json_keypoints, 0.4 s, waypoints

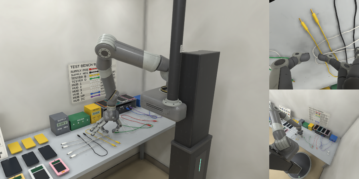R 425 183 39, 3 7 -100, 40 91 7, 23, tips 0 -25 158, 30 125 156, 0 21 160, -30 125 156. Base. Camera -559 854 721, 71 -64 -30, -67 -74 1
{"arm": {"points": [421.6, 174.5, 158.9, 416.6, 163.0, 37.7, 433.7, 202.0, 40.8], "thumb": [0.0, -24.6, 157.6], "index": [30.3, 124.5, 156.5], "middle": [0.0, 21.4, 160.3], "ring": [-30.3, 124.8, 156.5]}, "base": [0.0, 0.0, 0.000]}

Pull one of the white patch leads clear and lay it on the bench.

{"arm": {"points": [424.5, 173.7, 123.4, 420.2, 166.5, 2.5, 433.7, 197.2, 4.9], "thumb": [0.0, -20.6, 157.6], "index": [30.3, 124.2, 156.9], "middle": [0.0, 17.4, 160.3], "ring": [-30.3, 124.3, 157.0]}}
